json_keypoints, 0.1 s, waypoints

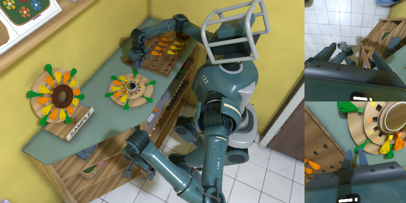R 479 -172 863, 1 1 -100, 50 87 1, 20. L 309 445 935, 0 -1 -100, 91 -40 0, 110. Base. Camera 192 827 1840, 12 -61 -78, -97 -23 3
{"right": {"points": [478.1, -173.2, 982.6, 469.4, -189.1, 862.3, 489.2, -154.7, 862.9]}, "left": {"points": [309.4, 446.1, 1054.7, 368.8, 418.5, 935.0, 249.9, 471.0, 934.5]}, "base": [0.0, 0.0, 0.000]}

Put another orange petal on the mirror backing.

{"right": {"points": [438.2, -264.7, 982.6, 430.4, -281.3, 862.3, 447.5, -245.4, 862.8]}, "left": {"points": [309.2, 445.6, 1054.3, 368.8, 418.6, 934.5, 250.1, 471.7, 934.1]}, "base": [-0.4, 0.3, -0.001]}
